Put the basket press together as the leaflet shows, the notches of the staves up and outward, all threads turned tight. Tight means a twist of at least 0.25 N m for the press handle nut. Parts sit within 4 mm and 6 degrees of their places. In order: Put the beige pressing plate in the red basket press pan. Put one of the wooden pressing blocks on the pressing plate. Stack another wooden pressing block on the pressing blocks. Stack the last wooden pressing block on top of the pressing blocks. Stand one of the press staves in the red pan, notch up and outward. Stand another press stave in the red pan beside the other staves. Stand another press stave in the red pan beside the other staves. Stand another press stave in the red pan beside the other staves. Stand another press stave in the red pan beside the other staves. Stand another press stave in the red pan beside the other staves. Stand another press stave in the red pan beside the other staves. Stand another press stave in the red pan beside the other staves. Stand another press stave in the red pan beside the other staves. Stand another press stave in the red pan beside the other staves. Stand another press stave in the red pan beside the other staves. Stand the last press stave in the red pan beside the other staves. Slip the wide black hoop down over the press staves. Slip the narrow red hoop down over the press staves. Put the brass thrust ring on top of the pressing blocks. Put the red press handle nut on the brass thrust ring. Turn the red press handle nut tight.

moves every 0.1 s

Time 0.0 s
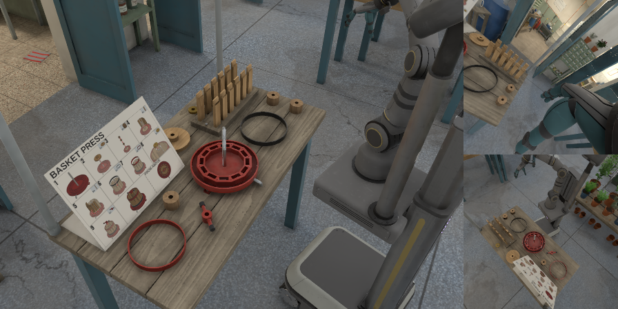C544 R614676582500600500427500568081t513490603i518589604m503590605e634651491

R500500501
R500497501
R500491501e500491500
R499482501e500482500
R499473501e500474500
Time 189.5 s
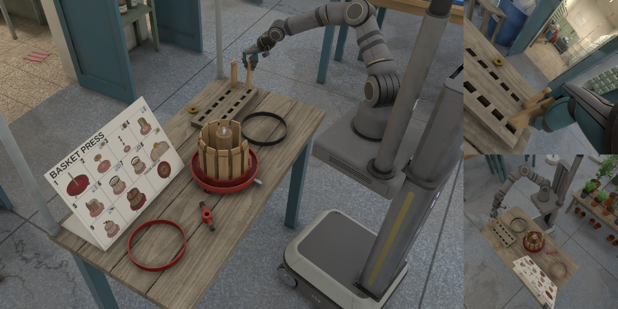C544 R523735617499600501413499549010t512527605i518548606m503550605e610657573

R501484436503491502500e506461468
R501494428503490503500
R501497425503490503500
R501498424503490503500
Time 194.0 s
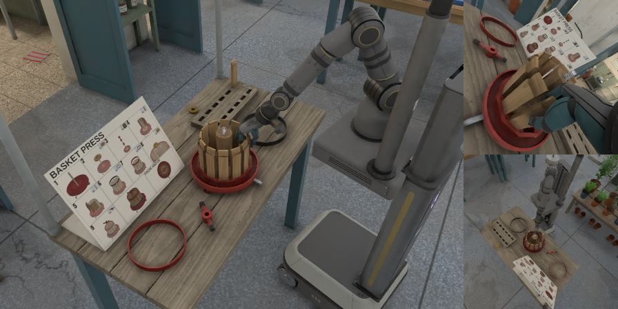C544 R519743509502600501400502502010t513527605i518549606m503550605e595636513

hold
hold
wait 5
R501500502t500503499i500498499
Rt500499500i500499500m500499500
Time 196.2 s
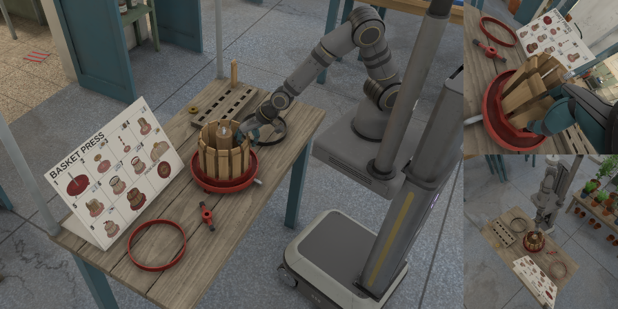C544 R519742510501600501400501502026t513520605i518559606m503559605e597636512

R500444502
R499444514499501502500t500499500i500501500
R497459534499504501500
R496479556500507500500
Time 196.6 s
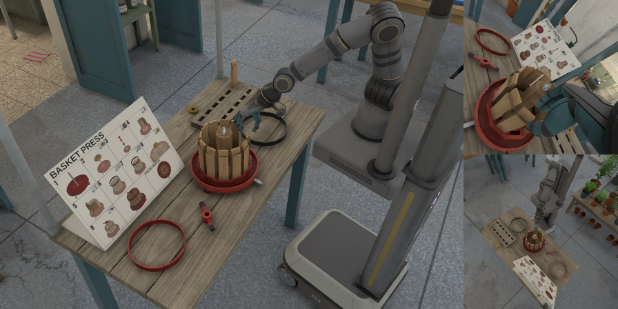C544 R519726512500600500400500503028t513519605i518560605m503560605e607632511

R494493570500509500500
R494499574500509500500
R494502575500509500500
R494503575500509500500
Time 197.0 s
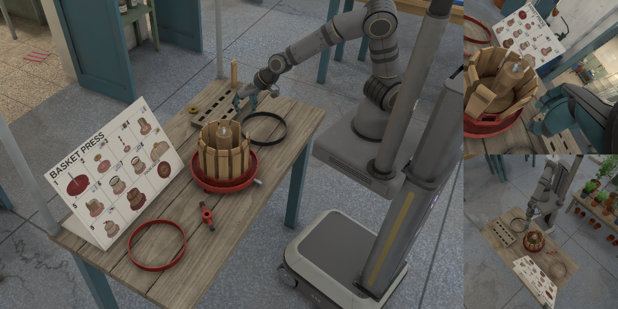C544 R517724534500600500401500513028t513519605i518560606m503560605e605632517

R493503576500509500500
R493503575500509500500
R494503575500508500500
R494503575500509500500
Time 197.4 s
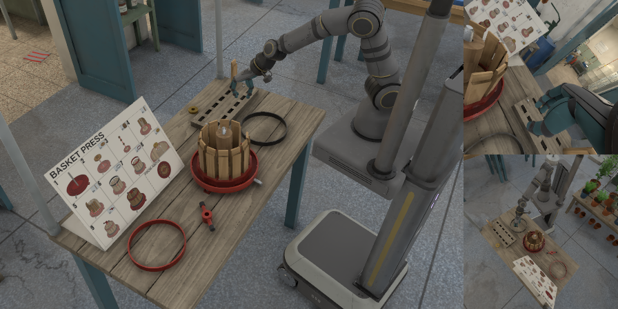C544 R514725558500600499402500522028t513519605i518560606m503560605e597635523

R494503575501509500500
R494503575501509501500e472520523
R494502574501509501500
R494502574500509501500
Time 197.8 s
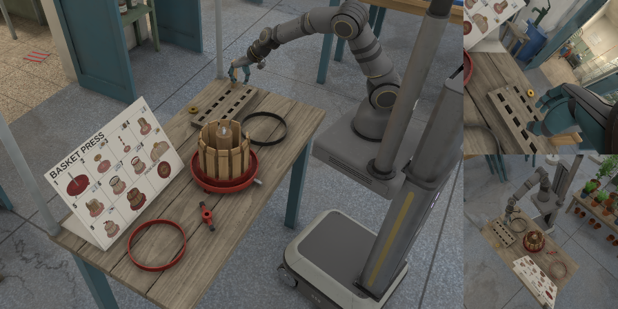C544 R512726582500600500405500531028t513519605i518560606m503560605e588641531

R494502574500509500500
R494503574500509500500
R494503575500509500500
R494503575501509501500
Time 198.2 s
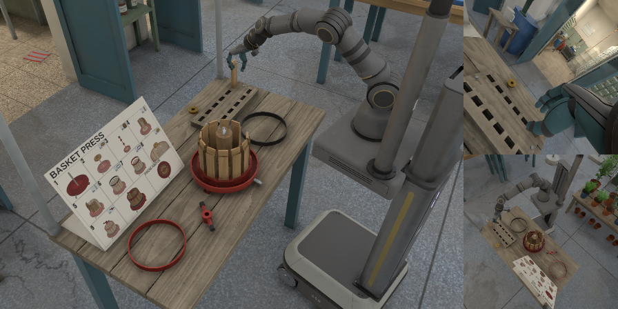C544 R510727605501600499409501541028t513519605i518560606m503560605e580651541

R494503575501509501500
R494510567501508501500
R495522556500506500500
R497537539500504500500t500501500i500499500m500499500
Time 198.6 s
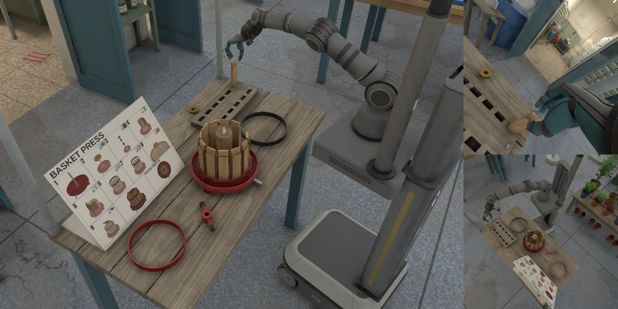C544 R508728625500600500412500548028t513519605i518560606m503560605e576667555

R498549522
R499551509
R500546502501501501500
R500534500
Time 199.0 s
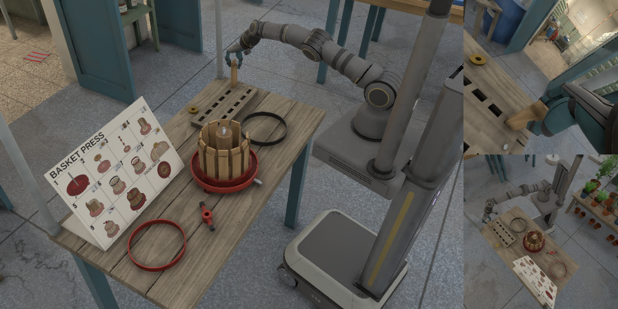C544 R507745632501600500414501550026t513520605i518559606m503559605e576679561

hold
hold
hold
R501500500
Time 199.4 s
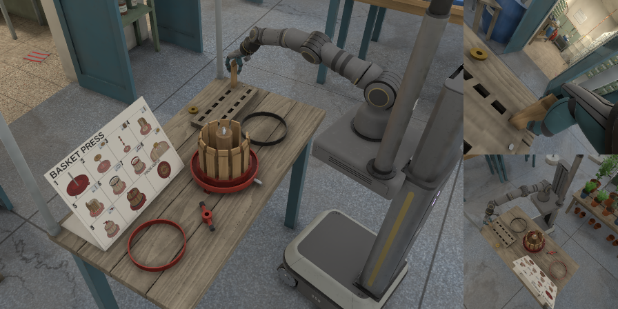C544 R507750632500600500414500551026t513520605i518559606m503559605e576681561

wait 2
Rt500504500i500496500m500497500
Rt500506500i500494500m500495500
Ri500494500
Rt500505500i500494500m500495500
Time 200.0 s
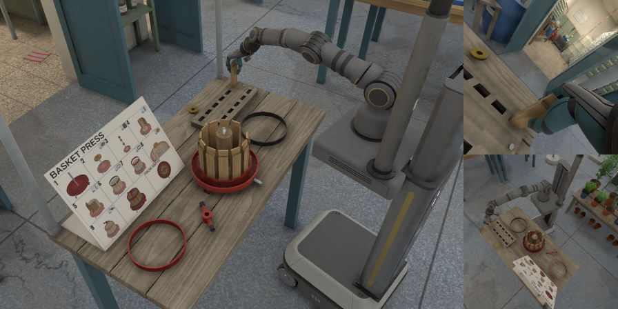C544 R507750632500600500414500551017t513525605i518554606m503555605e576680561

Rt500505500i500494500m500495500
Rt500505500i500494500m500495500
Rt500502500i500496500m500495500
Rt500503499i500497499m500499500
